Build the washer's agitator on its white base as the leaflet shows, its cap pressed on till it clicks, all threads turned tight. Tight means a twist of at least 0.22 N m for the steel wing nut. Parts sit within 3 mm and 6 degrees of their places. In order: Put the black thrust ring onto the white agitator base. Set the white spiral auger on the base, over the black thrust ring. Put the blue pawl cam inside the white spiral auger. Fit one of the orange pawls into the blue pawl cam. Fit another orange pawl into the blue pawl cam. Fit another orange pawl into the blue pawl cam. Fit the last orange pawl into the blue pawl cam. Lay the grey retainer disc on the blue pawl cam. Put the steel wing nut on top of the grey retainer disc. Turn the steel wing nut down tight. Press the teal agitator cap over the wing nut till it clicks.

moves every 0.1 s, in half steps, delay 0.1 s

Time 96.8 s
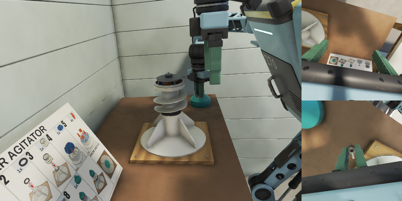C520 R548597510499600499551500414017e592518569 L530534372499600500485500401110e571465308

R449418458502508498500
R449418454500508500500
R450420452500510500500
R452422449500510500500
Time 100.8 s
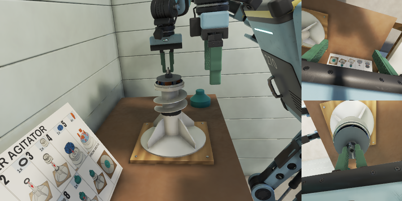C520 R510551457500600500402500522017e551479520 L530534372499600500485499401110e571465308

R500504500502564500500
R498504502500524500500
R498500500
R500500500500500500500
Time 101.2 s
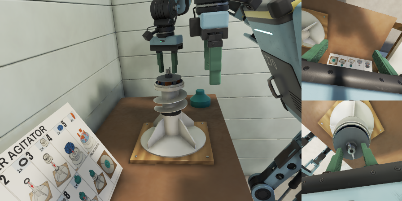C520 R510551457500600500418500557046e553475517 L530534372499600500485500401110e571465308

hold
R504498501500498500500
R521490512500490500500
R541484519500480500500
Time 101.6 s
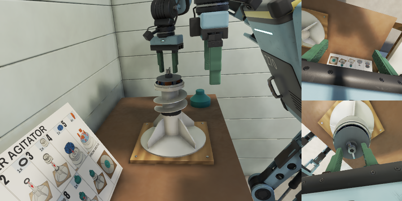C520 R511551457500600500417500556046e553475517 L530534372499600500485500401110e571465308

R549488516500474500500e513508540
R542494503500474500500e504514528
R529500485500474498500
R522500468500474498500
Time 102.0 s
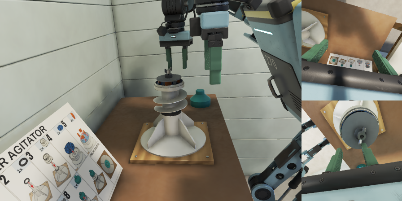C520 R520549459499600500408499540046e556475524 L530534372499600500485500401110e571465308

R508500461500474500500
R493500461500474500500
R478500468500474498500
R468502478500474500500
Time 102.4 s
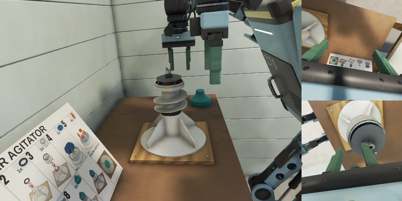C520 R521549452500600500402500521046e553476520 L530534372499600500485499401110e571465308

R463502500498476500500
R466500520498474500500
R472500537498474500500
R480500548500474502500e510508535
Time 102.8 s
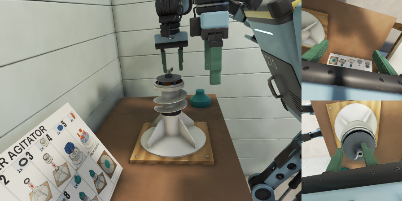C520 R514549453500600500400500502046e550480519 L530534372499600500485500401110e571465308

R495502552500476502500e518502541
R510500551500476500500
R525500537500476500500
R534500521502474500500
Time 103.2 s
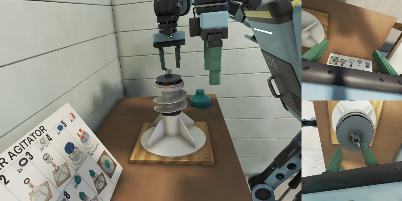C520 R514549463500600499401500483046e553482527 L530534372499600500485500401110e571465308

R537500500502474500500
R533500484500476500500
R524500470500474500500
R513502460500474498500
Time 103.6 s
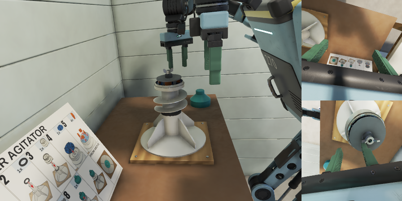C520 R521549463499600500406499465046e555482531 L530534372499600500485500401110e571465308

R497502460500474498500
R481500470500474500500
R466500485500474500500e487504478
R459500499500474500500
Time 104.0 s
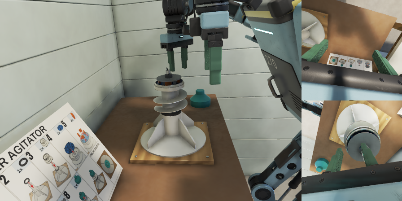C520 R519549455500600500415500447045e551483525 L530534372499600500485499401110e571465308

R455500516498474500500
R458502532498476500500
R469502544500476502500
R484500549500476502500
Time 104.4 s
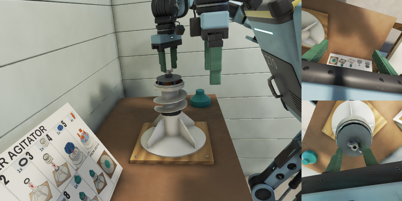C520 R511550460500600500427500432046e550486525 L530534372499600500485500401110e571465308

R503500542500476500500
R520500532500474500500
R533502517500474500500
R539500501500476500500
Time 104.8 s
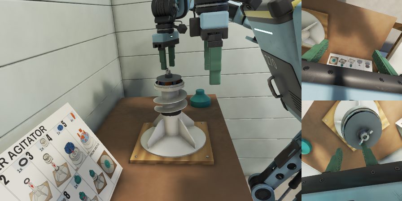C520 R512550468500600499441499419046e553489532 L530534372499600500485500401110e571465308

R538500485502474500500e504490499
R531500473502474500500
R514500464500474500500
R495500462500474500500
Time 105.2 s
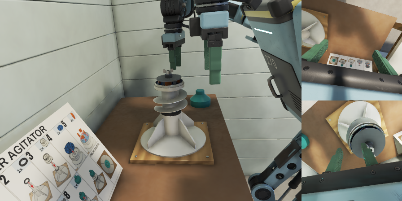C520 R519550464500600500457500410046e554488533 L530534372499600500485500401110e571465308

R475500471500474498500
R462502478498474498500
R451502493498476500500
R446500506500476502500
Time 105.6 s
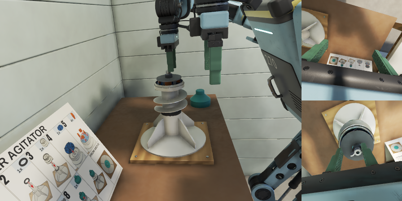C520 R513550459501600500476500403045e550489527 L530534372499600500485499401110e571465308

R452500521500474502500
R466502530500474500500
R486502536500476500500e509506523
R502500536500476502500e515502529
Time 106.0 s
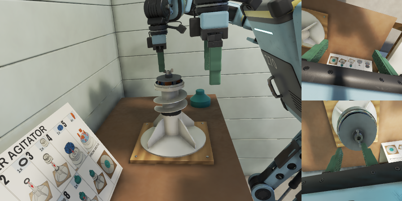C520 R505550464500600500495500400047e548493527 L530534372499600500485500401110e571465308

R522500532500474502500e520496532
R534500521500474500500e520498532
R540500505500476500500
R539500491500476500500
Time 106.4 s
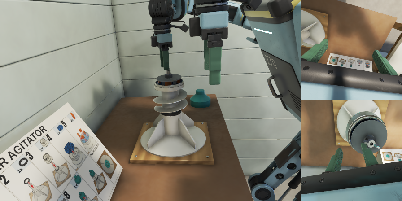C520 R509550469499600500513500401046e551493533 L530534372499600500485500401110e571465308

R527500475500474498500
R512500464500474498500
R495500458500474500500
R477500460500474500500
